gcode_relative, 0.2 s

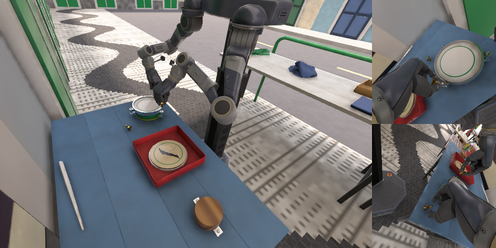R 326 -147 52, 0 0 -100, -9 100 0, 13, tips 15 28 124, 15 67 126, 7 44 74, -10 40 66, -22 39 59. L 377 57 103, 0 0 -100, -100 7 0, 1, tips 16 -35 123, 16 -58 125, 6 -45 63, -10 -43 56, -22 -42 51. Base. Camera 639 747 577, -40 -66 -64, -88 47 7

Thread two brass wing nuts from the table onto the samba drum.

T1 G91 G1 X-0.1 Y0.1 Z-13.5 A0.0 B0.1 C0.4 S12.6
T2 G91 G1 X0.0 Y0.0 Z0.0 A0.0 B0.0 C0.0 S0.0
